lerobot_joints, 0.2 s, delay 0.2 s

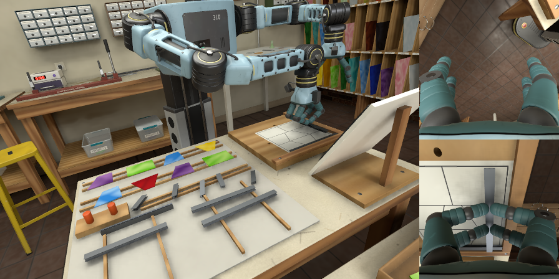R joints 64 -8 -81 66 61 -90 -4, 433 112 880, 0 0 -100, 24 97 0, 0, tips 19 -7 109, 19 9 109, -19 9 109, -19 -8 109. L joints 91 81 -95 120 -92 86 -111, 396 337 979, 0 0 -100, -86 -51 0, 112, tips 19 66 131, 19 -66 131, -19 -66 131, -19 66 131. Torso joints 736. Base. Camera 818 -554 1211, -74 52 -43, 62 77 -13
{"right_j1.pos": 64.0, "right_j2.pos": -7.9, "right_j3.pos": -80.9, "right_j4.pos": 66.5, "right_j5.pos": 61.1, "right_j6.pos": -90.5, "right_j7.pos": -3.8, "right_grip.pos": 0, "right_thumb_x.pos": 18.6, "right_thumb_y.pos": -7.5, "right_thumb_z.pos": 108.9, "right_index_x.pos": 18.6, "right_index_y.pos": 8.8, "right_index_z.pos": 108.9, "right_middle_x.pos": -18.6, "right_middle_y.pos": 8.7, "right_middle_z.pos": 108.6, "right_ring_x.pos": -18.6, "right_ring_y.pos": -7.9, "right_ring_z.pos": 108.6, "left_j1.pos": 90.8, "left_j2.pos": 81.2, "left_j3.pos": -95.2, "left_j4.pos": 119.9, "left_j5.pos": -92.2, "left_j6.pos": 86.2, "left_j7.pos": -110.8, "left_grip.pos": 100, "left_thumb_x.pos": 18.6, "left_thumb_y.pos": 66.1, "left_thumb_z.pos": 131.0, "left_index_x.pos": 18.6, "left_index_y.pos": -66.1, "left_index_z.pos": 131.0, "left_middle_x.pos": -18.6, "left_middle_y.pos": -66.1, "left_middle_z.pos": 131.0, "left_ring_x.pos": -18.6, "left_ring_y.pos": 66.1, "left_ring_z.pos": 131.0, "t1.pos": 736.0, "forward.pos": 0.0, "left.pos": 0.0, "turn_left.pos": 0.0}

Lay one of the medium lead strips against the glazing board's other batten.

{"right_j1.pos": 63.4, "right_j2.pos": -8.3, "right_j3.pos": -82.0, "right_j4.pos": 63.7, "right_j5.pos": 60.9, "right_j6.pos": -88.3, "right_j7.pos": -5.7, "right_grip.pos": 0, "right_thumb_x.pos": 18.6, "right_thumb_y.pos": -4.6, "right_thumb_z.pos": 107.2, "right_index_x.pos": 18.6, "right_index_y.pos": 4.2, "right_index_z.pos": 105.9, "right_middle_x.pos": -18.6, "right_middle_y.pos": 4.6, "right_middle_z.pos": 105.8, "right_ring_x.pos": -18.6, "right_ring_y.pos": -4.3, "right_ring_z.pos": 105.9, "left_j1.pos": 90.8, "left_j2.pos": 81.2, "left_j3.pos": -95.2, "left_j4.pos": 119.9, "left_j5.pos": -92.2, "left_j6.pos": 86.2, "left_j7.pos": -110.8, "left_grip.pos": 100, "left_thumb_x.pos": 18.6, "left_thumb_y.pos": 66.1, "left_thumb_z.pos": 131.0, "left_index_x.pos": 18.6, "left_index_y.pos": -66.1, "left_index_z.pos": 131.0, "left_middle_x.pos": -18.6, "left_middle_y.pos": -66.1, "left_middle_z.pos": 131.0, "left_ring_x.pos": -18.6, "left_ring_y.pos": 66.1, "left_ring_z.pos": 131.0, "t1.pos": 736.2, "forward.pos": 0.0, "left.pos": 0.0, "turn_left.pos": 0.0}
